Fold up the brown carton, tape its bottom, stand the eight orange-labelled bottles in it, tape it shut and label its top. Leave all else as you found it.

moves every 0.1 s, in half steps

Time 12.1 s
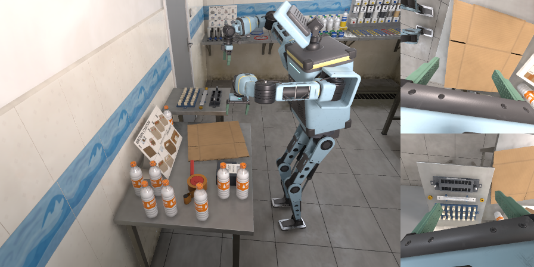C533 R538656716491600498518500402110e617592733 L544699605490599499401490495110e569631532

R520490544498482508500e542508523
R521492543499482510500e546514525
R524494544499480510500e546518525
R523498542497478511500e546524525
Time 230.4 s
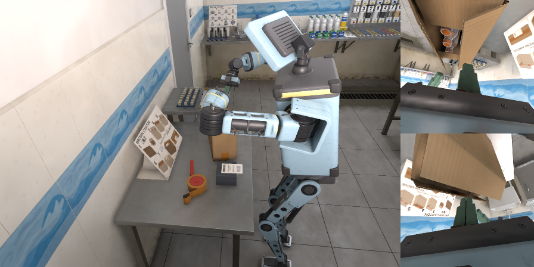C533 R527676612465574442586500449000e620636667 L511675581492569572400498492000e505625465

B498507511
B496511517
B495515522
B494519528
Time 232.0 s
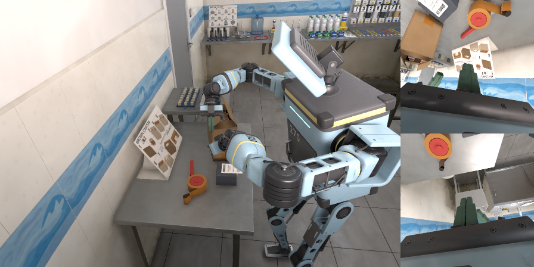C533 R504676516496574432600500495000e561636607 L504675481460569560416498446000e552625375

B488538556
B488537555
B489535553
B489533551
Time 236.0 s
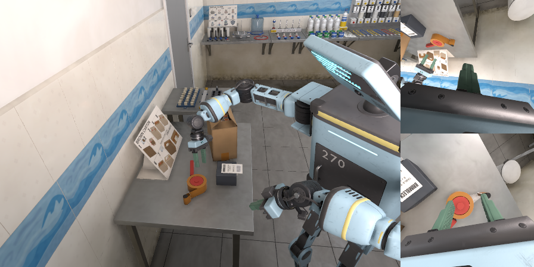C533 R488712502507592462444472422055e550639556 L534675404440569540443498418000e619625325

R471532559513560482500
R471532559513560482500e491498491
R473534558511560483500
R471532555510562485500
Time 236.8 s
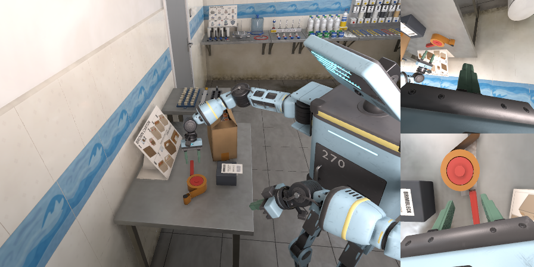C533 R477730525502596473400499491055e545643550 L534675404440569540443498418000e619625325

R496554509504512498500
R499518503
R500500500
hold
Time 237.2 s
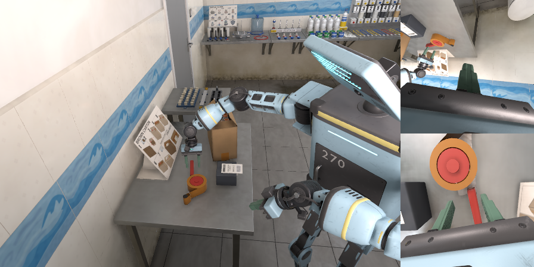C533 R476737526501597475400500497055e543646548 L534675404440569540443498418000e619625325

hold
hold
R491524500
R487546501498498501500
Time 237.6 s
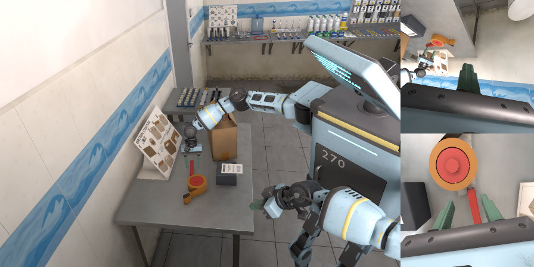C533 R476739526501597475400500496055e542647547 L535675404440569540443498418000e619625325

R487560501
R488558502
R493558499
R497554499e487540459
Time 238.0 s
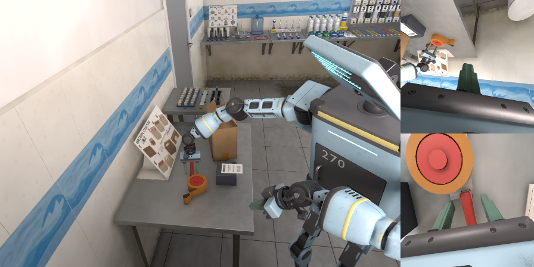C533 R474751526501596474400500495055e538656538 L534675404440569540443498418000e619625325

R499534498e492524473
R498512501e497508490
hold
R500500500500500500460
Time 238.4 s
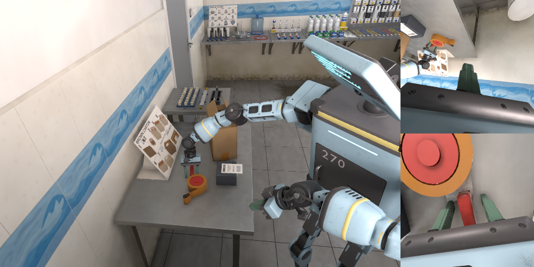C533 R474756526501596474400500496055e537660534 L534675404440569540443498418000e619625325

R500498500500500500460
R500500500500500500460
R500500500500500500463
hold
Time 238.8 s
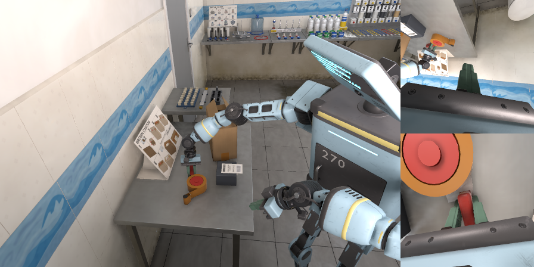C533 R474756526501596474400500495022e537659534 L534675404440569540443498418000e619625325

hold
hold
hold
R500456500
R500412500
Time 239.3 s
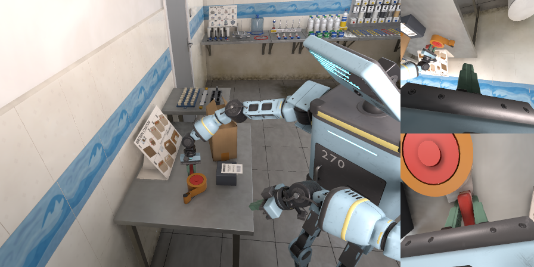C533 R473750526501597475400500495022e537657537 L534675404440569540443498418000e619625325

R501388502
R504390500
R502390499
R502392499
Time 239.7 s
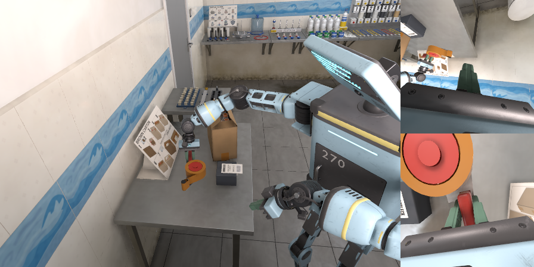C533 R473727526500597475400499495022e543643548 L534675404440569540443498418000e619625325

R503394501
R502394499
R502392499
R502394499
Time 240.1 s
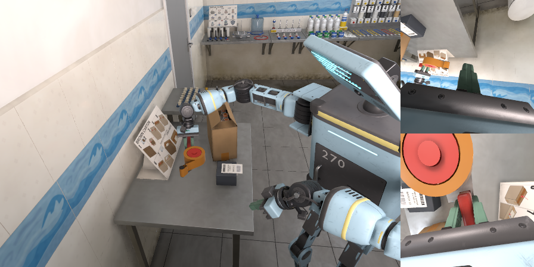C533 R474704526500597475400499495022e548638554 L534675404440569540443498418000e619625325

R500396500
R500396500
R501394497
R501394497e495478496
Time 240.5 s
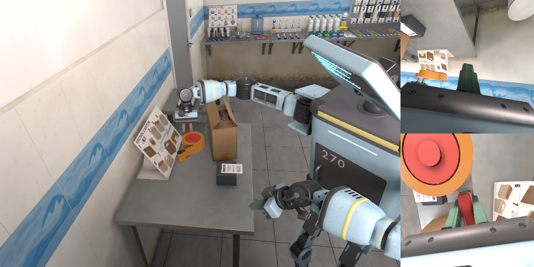C533 R474682527500597475400499495022e549635556 L534675404440569540443498418000e619625325

R502394499e491474491
R502400499497500499500
R502438499
hold
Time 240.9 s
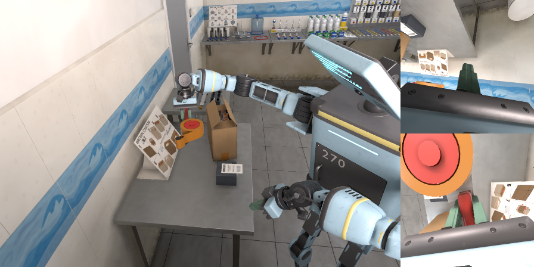C533 R474666526500597475400499496022e548630554 L534675404440569540443498418000e619625325

hold
hold
hold
R502496499496500497500 B499498497
B498494491
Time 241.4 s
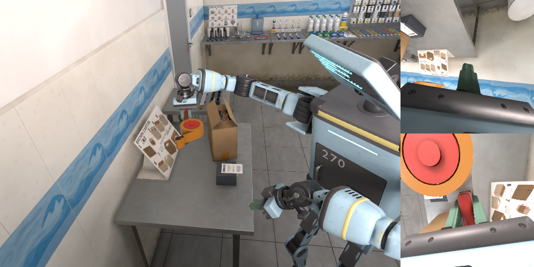C533 R474666527501597475400500496022e548630554 L534675404440569540443498418000e619625326

B496489485
B494485479
R500500504 B493481474
B492477469
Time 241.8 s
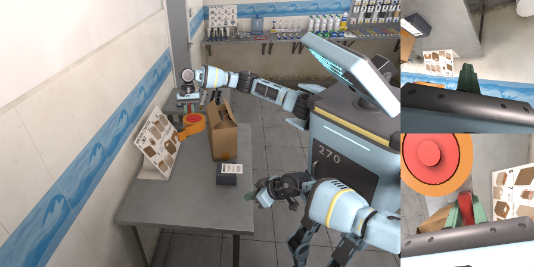C533 R478666543500597474400500502022e553630566 L531675417442569544438498422000e611625334

B490474464
B488472459
B487469455
B486466452
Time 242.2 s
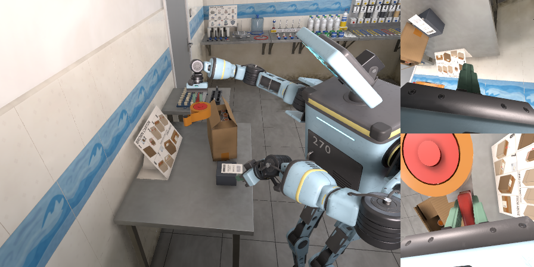C533 R489666575497597474401500514022e566630588 L526675444448569550429498430000e596625351

B486464449
B485464448
B484463447
B484463447
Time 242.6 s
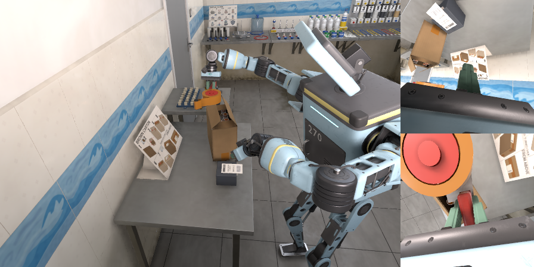C533 R509666615493597475404500529022e587630616 L525675479457569558419498442000e579625377

B485463447
B485463447
B485464449
B486466452
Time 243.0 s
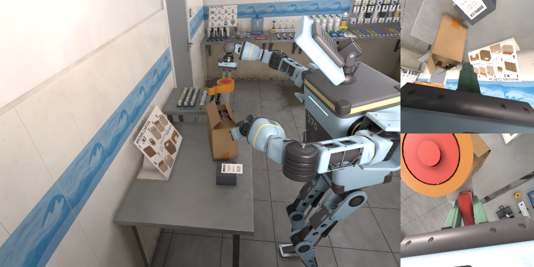C533 R535666651489597477410500544022e613630639 L530675514466569564411498455000e567625404

B487469455
B488471458
B490474462
B491477467
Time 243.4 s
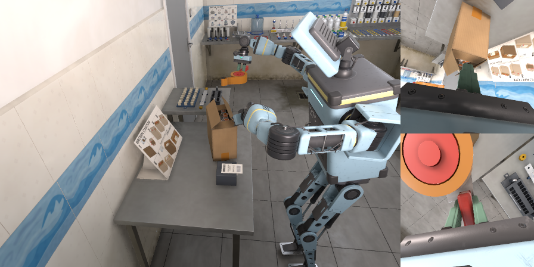C533 R561666677486597478416500555022e636630655 L538675542475569568406498467000e561625428

B493481473
B494485479
B496489484
B497493490
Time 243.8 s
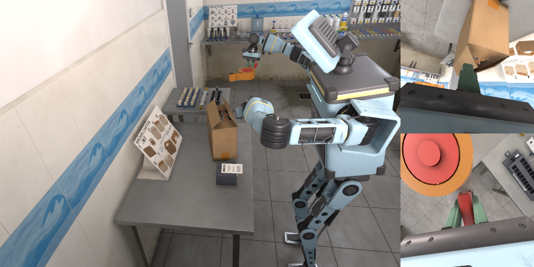C533 R576666689484597479420500560022e649630662 L544675556479569569404498473000e559625441

hold
hold
hold
hold
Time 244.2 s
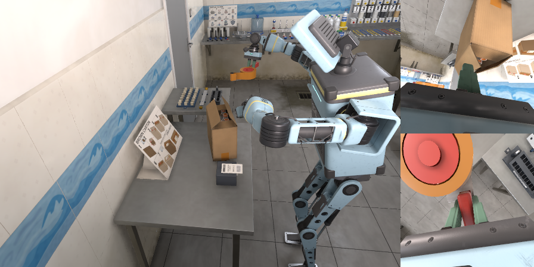C533 R577666690484597479421500561022e650630663 L544675557480569570403498474000e559625442

hold
hold
R475494491502478517500 L494500506506482481540
R448492480509458534500 L487500509509466463540
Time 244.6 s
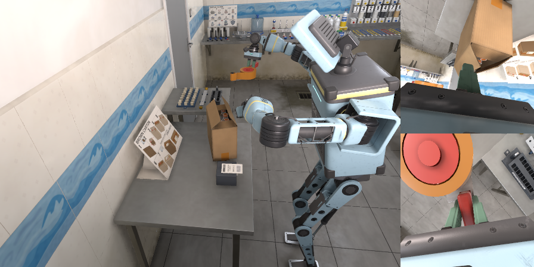C533 R575666689481596479417496556022e650630663 L544675558480569570405503469004e558626442

R439490476513450541500 L484502513512460455540
R440490478515452540500 L484502513512458455540
R440488478517452539500 L484500513510458456540e498514513
R439490476521452539500 L486500512510458456540e499512514
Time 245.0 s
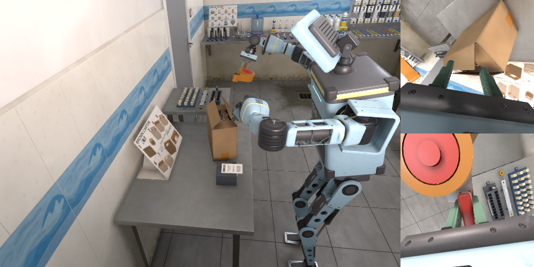C533 R562664684462590480408466520022e651631663 L540675560482570570425536445062e558630445

R442488477524454539500 L487500514510458456500e499514514
R442490477526456538500 L487502514511458453500e497516515
R443488479527458537500 L484500513510458456500
R442488477530460538500 L484502513510458456500
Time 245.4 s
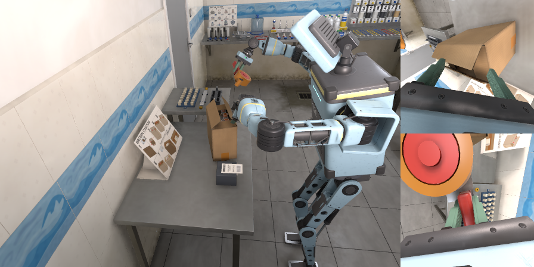C533 R549663679444580482422441481022e651632663 L537675563484570570462561430087e557634448

R443486479534462536500 L484500513510458456500
R443488479535462535500 L484500513509458454500
R442488477538464536500 L487500514507458455500
R443488479540468535500 L487502514507458455500e499504519
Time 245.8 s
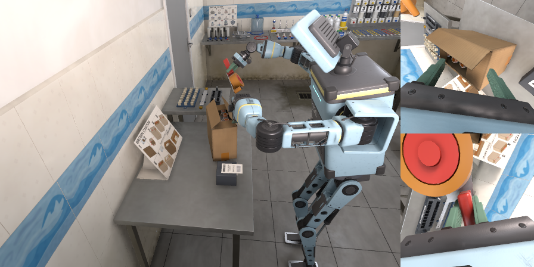C533 R536661675428567484450433445022e650633663 L534675567487570570508571430087e557637452

R443486479543470536500 L484500513508458457500e501502518
R445486478544470535500 L484500513508458457500e501506518
R445488478548472533500 L487500514507458455500e501506518
R445490478548476533500 L486504512506458453500
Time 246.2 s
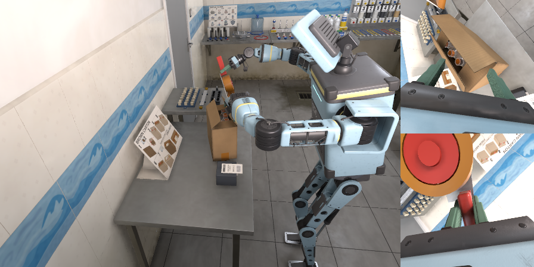C533 R523658670415551486483448416022e646635663 L531676569488570570551565444087e557638456

R445490475550480532500 L484500513505458456500
R448492472551482531500 L484500513505458456500
R454498466554484532500e477506496 L487500514505458456500
R462506464550488529500 L486500512506460458500
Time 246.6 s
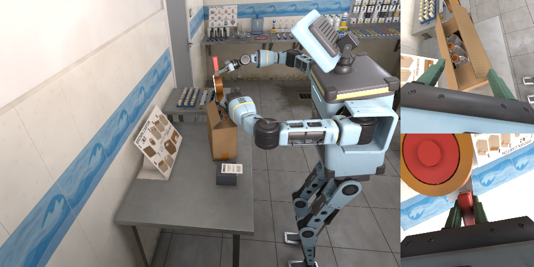C533 R512657664406533490505483402022e640637662 L528676573491571570584543468087e557640460

R479514466533492518500 L491500509503470469500
R493518467 L495500507502480478500
R502520471503500501500 L496500505502484483500
R502520470503500501500 L495500503503484485500e501494506
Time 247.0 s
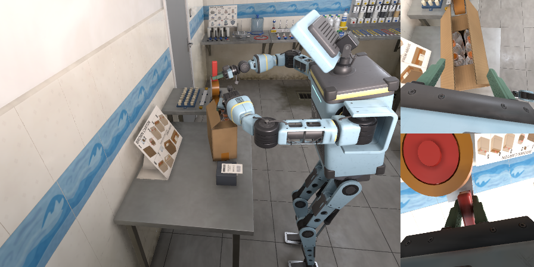C533 R509661657404526491509498400022e639637661 L526676574492571570596526485087e557640463

R501520468 L495500503501486486500
R501516472503500501500 L494500506501482481500
L492502511502470467500
L490510510504468466500
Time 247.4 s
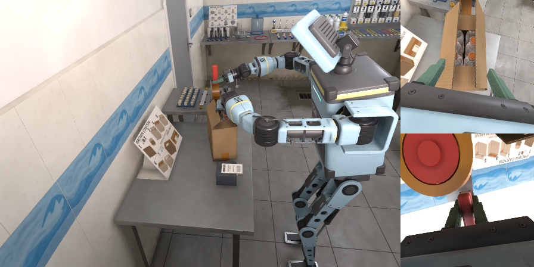C533 R509665652404526491509499400022e639640661 L524676576493571570600509501087e558640465

L494540506501482481500
R500500500 L498566501499494494481
L497566499
L492558498501500502468
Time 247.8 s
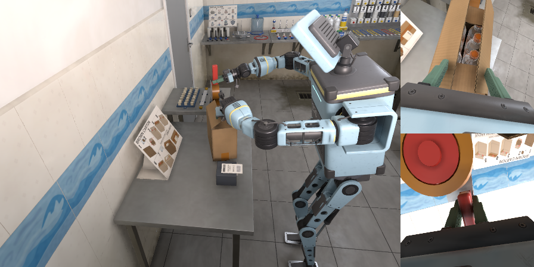C533 R509665652404526491509499400022e639640661 L523686577494571570600500510069e558646467

L491564496e505530504
L491560496
L494542497
hold
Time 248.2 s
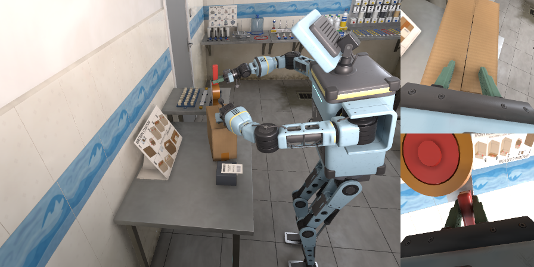C533 R510665652404526491509499400022e639640661 L522693577493569572600500509050e559650468

hold
hold
hold
hold
R496494500
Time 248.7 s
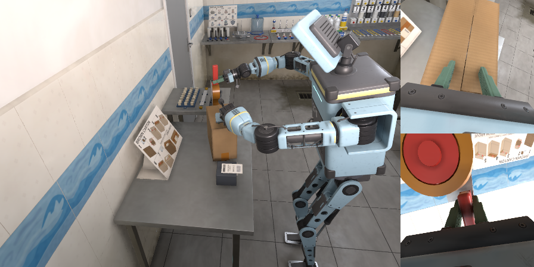C533 R510665652404526491509499400022e639640661 L522693577493569572600500509050e559651467

R494494501
hold
hold
hold
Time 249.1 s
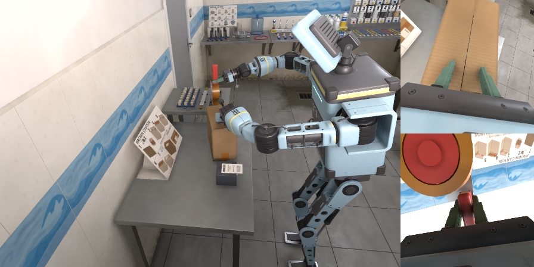C533 R509665652404526491509499400022e638640661 L522693577493569572600500509050e559651467

R497498486
R497498470
R496500463501498502500
R496498468
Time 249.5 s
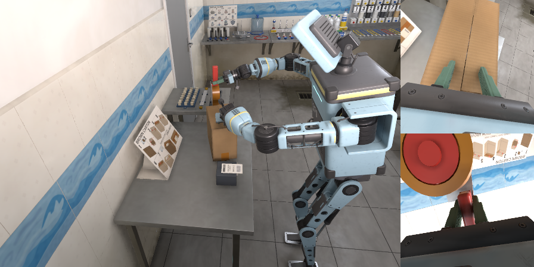C533 R509665645404525490510500400022e638643661 L522693577493569572600500509050e559651467

R497498474
R498498480
R499500489
hold
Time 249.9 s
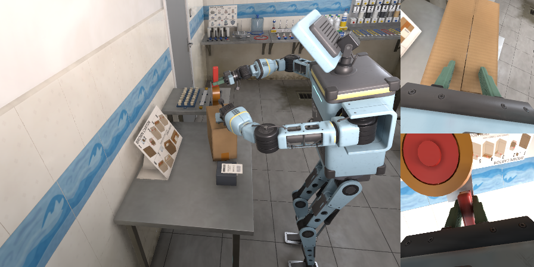C533 R510664642404525491510502400022e638645661 L522693577493569572600500509050e559651467

hold
hold
R496498493 L494522497
R497494490 L494518497
R497486490
